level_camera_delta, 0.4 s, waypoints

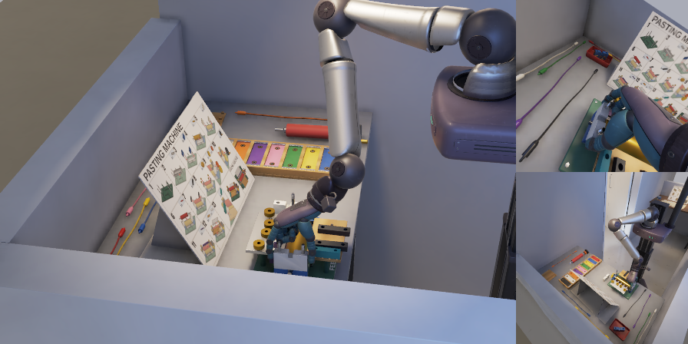R 42 1066 1301, -5 98 -21, -98 -1 18, 54, tips 17 -2 125, 16 90 126, 6 45 63, -10 42 56, -22 41 51. Base. Camera 1156, -1 54 84, 100 3 0

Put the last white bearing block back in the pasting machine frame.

R501420523500499501507t499497500i499508500m500499509r500498506l501498504 B500500500
